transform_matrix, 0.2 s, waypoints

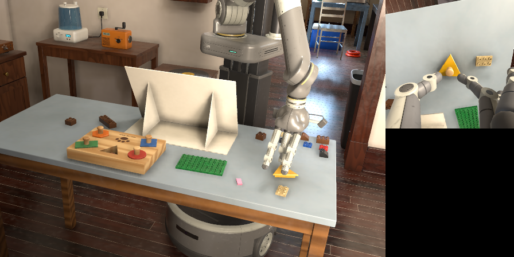R 415 498 73, 0 -1 -100, 98 17 0, 35, tips 0 -30 175, 30 125 157, 0 28 178, -30 122 159. Camera 1523 977 677, -72 -57 -41, -64 77 5
matrix: -0.175 0.985 0.003 0.415 0.985 0.175 -0.006 0.498 -0.007 0.002 -1.000 0.073; gripper: 0.035; thumb: 0.000 -0.030 0.175; index: 0.030 0.125 0.157; middle: 0.000 0.028 0.178; ring: -0.030 0.122 0.159

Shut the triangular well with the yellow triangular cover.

matrix: -0.176 0.984 0.003 0.414 0.984 0.176 -0.003 0.498 -0.003 0.002 -1.000 0.072; thumb: 0.000 -0.030 0.176; ring: -0.030 0.126 0.156
